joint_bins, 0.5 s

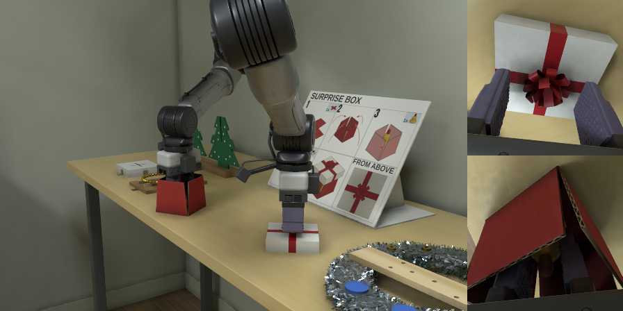R joints -7 18 -63 88 2 -69 -69, 139 -66 44, 0 -1 -100, -73 -68 1, 27. L joints -14 33 -95 91 -19 -61 99, -118 154 50, 0 1 -100, -8 -100 -1, 64. Torso joints 730. Base. Camera -48 1082 368, 5 -98 -20, -100 -5 -1

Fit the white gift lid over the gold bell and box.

129 127 128 126 128 130 128 100 131 126 125 121 128 133 132 92 128 128 128 128
